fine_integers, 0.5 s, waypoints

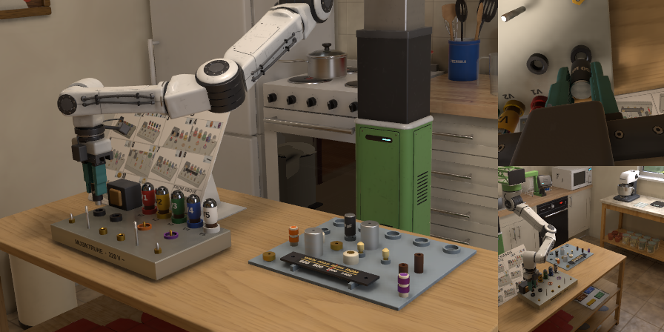R 803 -282 112, 0 0 -100, -2 -100 0, 24. Base. Camera 1753 1078 608, -71 -65 -27, -66 75 -5
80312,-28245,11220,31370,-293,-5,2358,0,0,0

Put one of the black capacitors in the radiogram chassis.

80312,-28245,8420,31401,-328,30,1379,-1,-14,2
